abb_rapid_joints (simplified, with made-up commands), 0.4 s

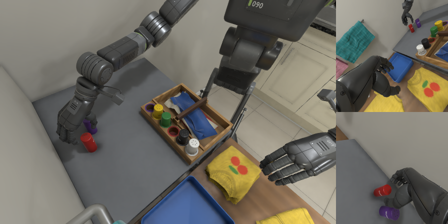R joints 49 22 -20 51 20 -60 9, 661 -360 106, -1 -7 -100, 99 -13 0, 54, tips 14 12 124, 21 81 125, 4 82 125, -13 82 121, -27 85 109. L joints 55 54 -63 101 73 -45 -4, 510 179 193, 12 -12 -98, -69 70 -17, 55, tips 15 -12 124, 21 -82 125, 4 -82 125, -13 -83 122, -27 -85 109. Torso joints 396. Base. Camera 810 -18 608, -58 -24 -78, -47 88 8
T_ROB_R: MoveAbsJ [48.8,22.4,-20.4,51.3,20.4,-59.6,9.0], v10, fine, tool0;
T_ROB_R: g_MoveTo 54.1;
T_ROB_R: Set_thumb [14.4,12.4,124.3];
T_ROB_R: Set_index [21.2,81.3,125.4];
T_ROB_R: Set_middle [4.1,81.6,125.5];
T_ROB_R: Set_ring [-12.6,82.0,121.3];
T_ROB_R: Set_little [-27.2,84.5,109.1];
T_ROB_L: MoveAbsJ [55.4,53.8,-63.3,101.2,73.3,-44.6,-4.2], v10, fine, tool0;
T_ROB_L: g_MoveTo 55.1;
T_ROB_L: Set_thumb [15.3,-11.7,124.4];
T_ROB_L: Set_index [21.0,-81.5,125.0];
T_ROB_L: Set_middle [4.0,-82.0,125.0];
T_ROB_L: Set_ring [-12.6,-82.7,121.5];
T_ROB_L: Set_little [-27.2,-84.6,109.3];
Set_torso [396.2];
Set_base [0.0,0.0,0.0];

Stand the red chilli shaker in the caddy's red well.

T_ROB_R: MoveAbsJ [48.5,21.6,-20.6,48.6,20.1,-56.9,8.7], v50, fine, tool0;
T_ROB_R: g_MoveTo 52.7;
T_ROB_R: Set_thumb [15.4,13.4,124.3];
T_ROB_R: Set_index [21.2,80.3,125.4];
T_ROB_R: Set_middle [4.1,80.6,125.5];
T_ROB_R: Set_ring [-12.6,81.0,121.3];
T_ROB_R: Set_little [-27.2,83.8,109.1];
T_ROB_L: g_MoveTo 55.5;
T_ROB_L: Set_thumb [14.6,-12.1,124.4];
T_ROB_L: Set_index [21.0,-81.3,125.0];
T_ROB_L: Set_middle [4.0,-82.2,125.0];
T_ROB_L: Set_ring [-12.8,-82.3,121.6];
Set_base [0.1,-0.1,0.0];
